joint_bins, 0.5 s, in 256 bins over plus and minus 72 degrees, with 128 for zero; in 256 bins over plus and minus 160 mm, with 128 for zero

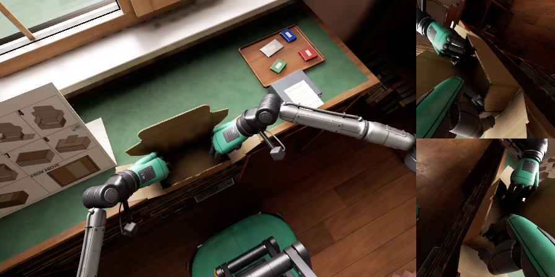R joints 39 39 -59 91 77 -54 -53, 437 -74 805, 6 0 -100, 10 100 1, 0, tips 17 45 121, 22 56 122, 8 57 120, -13 33 95, -29 59 110. L joints 21 35 -33 91 70 -55 -87, 485 131 805, 43 -4 -90, 8 100 0, 1, tips 14 -34 125, 22 -50 125, 8 -50 125, -10 -43 56, -22 -42 51. Torso joints 326. Base. Camera 256 43 1476, 34 -12 -93, -45 -89 -5

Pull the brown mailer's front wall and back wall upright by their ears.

128 128 128 128 128 128 128 1 128 128 128 128 128 128 128 128 128 128 128 128 128 128 128 128 128 128 128 128 128 128 111 128 147 127 129 112 129 128 111 128 128 128 131 128 129 132 128 128 128 128
